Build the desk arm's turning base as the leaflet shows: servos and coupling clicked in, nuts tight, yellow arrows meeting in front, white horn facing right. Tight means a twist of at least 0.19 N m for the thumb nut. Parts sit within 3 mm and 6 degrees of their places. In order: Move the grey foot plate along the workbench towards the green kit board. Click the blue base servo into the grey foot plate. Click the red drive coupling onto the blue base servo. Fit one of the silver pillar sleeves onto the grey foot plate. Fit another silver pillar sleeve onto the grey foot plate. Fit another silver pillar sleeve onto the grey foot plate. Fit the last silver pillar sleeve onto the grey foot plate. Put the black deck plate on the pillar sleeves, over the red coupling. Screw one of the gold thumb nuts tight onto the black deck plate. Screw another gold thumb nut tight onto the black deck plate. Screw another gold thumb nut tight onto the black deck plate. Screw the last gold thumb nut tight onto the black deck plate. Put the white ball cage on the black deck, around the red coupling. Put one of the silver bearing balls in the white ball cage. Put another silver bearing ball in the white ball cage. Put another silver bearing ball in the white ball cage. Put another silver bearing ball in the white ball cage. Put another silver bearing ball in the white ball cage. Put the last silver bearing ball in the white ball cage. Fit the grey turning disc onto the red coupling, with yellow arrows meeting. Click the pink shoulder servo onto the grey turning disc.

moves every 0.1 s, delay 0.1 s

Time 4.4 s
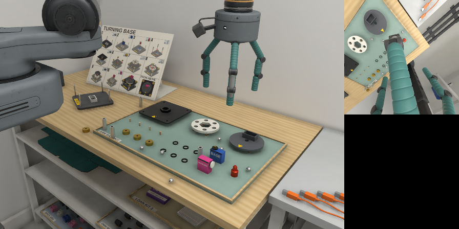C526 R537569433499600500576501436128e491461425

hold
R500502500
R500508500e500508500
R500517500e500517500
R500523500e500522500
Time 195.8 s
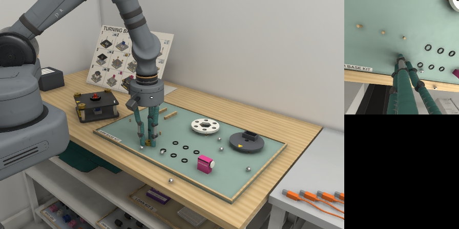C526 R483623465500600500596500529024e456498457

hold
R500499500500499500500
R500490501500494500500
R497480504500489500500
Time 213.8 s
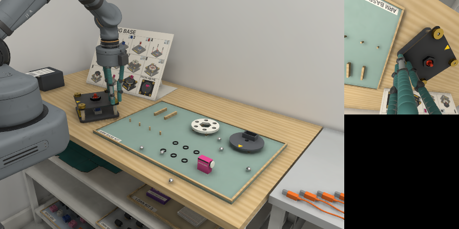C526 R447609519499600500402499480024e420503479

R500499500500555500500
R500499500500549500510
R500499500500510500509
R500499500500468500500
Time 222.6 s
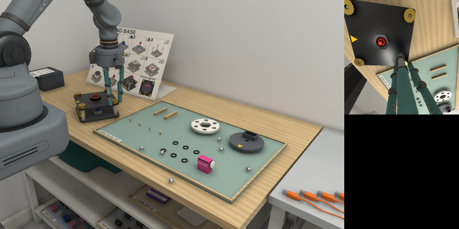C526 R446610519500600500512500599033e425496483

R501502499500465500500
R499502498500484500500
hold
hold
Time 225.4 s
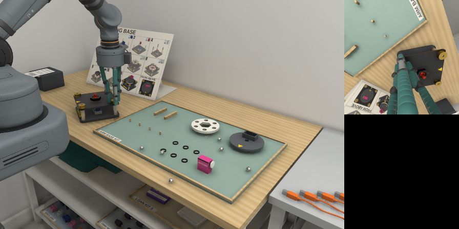C526 R447610518499600500429499429024e421502480

R500502500500551500490
R500502500500538500500
R500502500500526500500
R500502500500527500500
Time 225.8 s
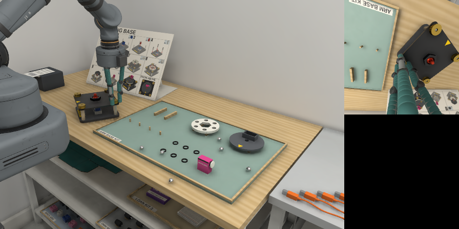C526 R446610519499600500403499478024e420504479

R500502500500535500500
R500502500500545500500
R500502500500548500500
R500502500500534500500
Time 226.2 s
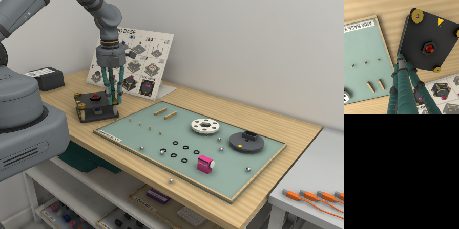C526 R446610518499600500406499534025e420504478

hold
hold
hold
R500502500500501500510
hold
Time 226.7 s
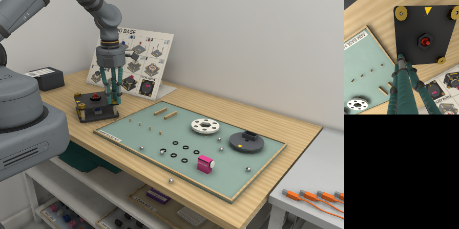C526 R446610518499600500410499545023e420504478

hold
hold
hold
hold
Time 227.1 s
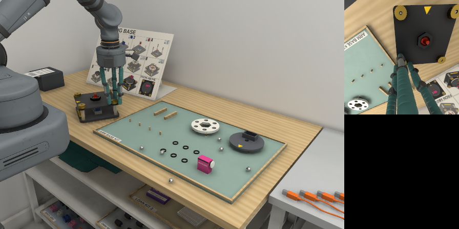C526 R447610518499600500411499545033e420504478

R499492500500498500500
R502481499500497500500
R516474495500495499500
R531477489500493499540
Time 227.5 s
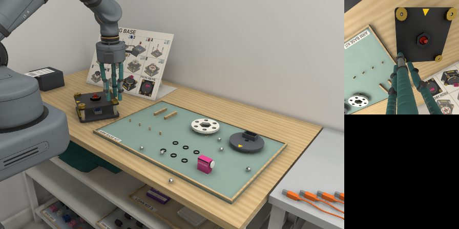C526 R449603517500600500409500541034e420501476

R543489486500492500540
R549502484499492501540e531506497
R552509483499492500540e534513499
R552510483500492500540
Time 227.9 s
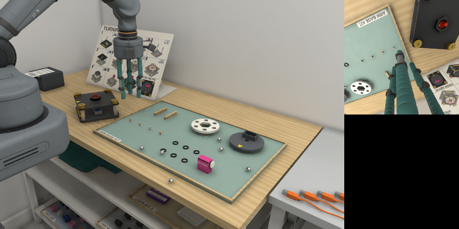C526 R469602511499600500405499530056e432502475

R551510483500492499540
R551510483500492499540
R551510483500492499535
R551510483501492500500
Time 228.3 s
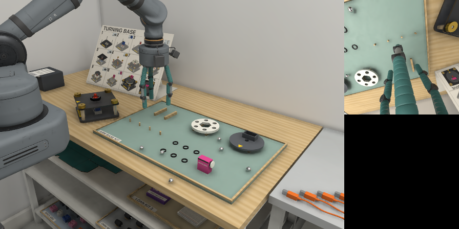C526 R491606504499600499402499518092e449507474

R552510483501493500500
R552510483501493499500
R550510483500492499500
R549510484500492499500
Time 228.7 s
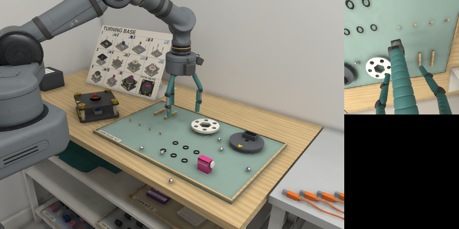C526 R513611496499600500400499506109e466513472

R544510486501492499500
R536510488501493499500
R524508492501495499500
R514507496500497499500
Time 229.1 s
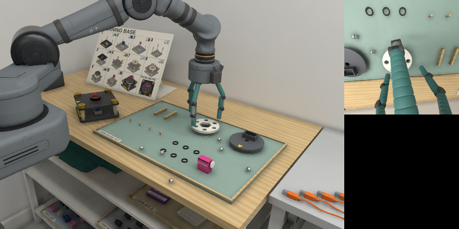C526 R529615491499600500400499496109e480520469

R506505499500498499500
hold
R500500500
hold
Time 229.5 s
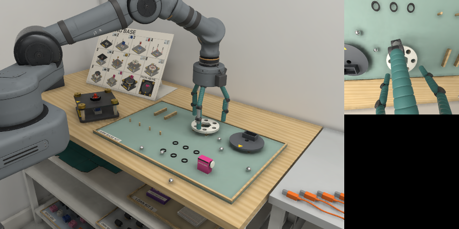C526 R530616491500600500400500494109e481521469

R500501500
R500506501
R500510501
R500511501
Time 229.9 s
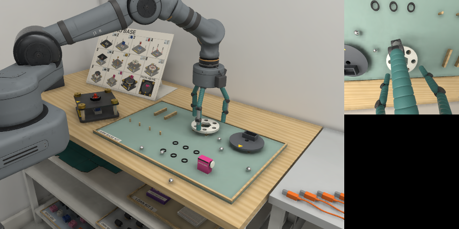C526 R530618491500600500400500494109e481522469

R500509501
R500505500
hold
hold
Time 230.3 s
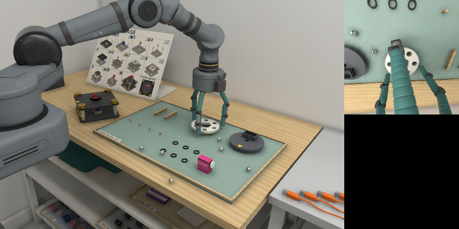C526 R530621491500600500400500494109e481524469

R500500500500500500460
R500500500500500500460
R500500500500500500460
R500500500500500500460
R500500500500500500460
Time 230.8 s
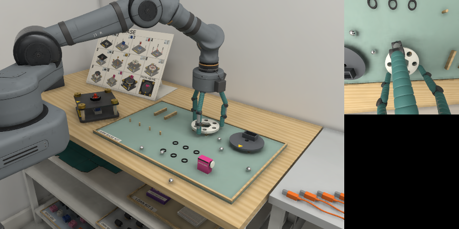C526 R530621491500600500400500494098e481524469

R500500500500500500490
R500500500500500500490
R500500500500500500490
R500499500
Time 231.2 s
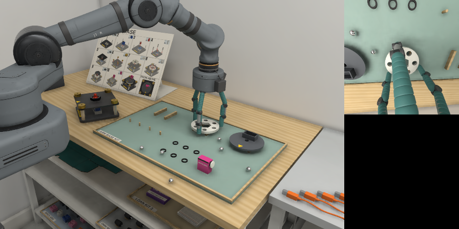C526 R530621491500600500400500494097e481524469

R498490501500498500500
R494480502500496500500e489489499
R480475507500495500500
R465476512500494500500
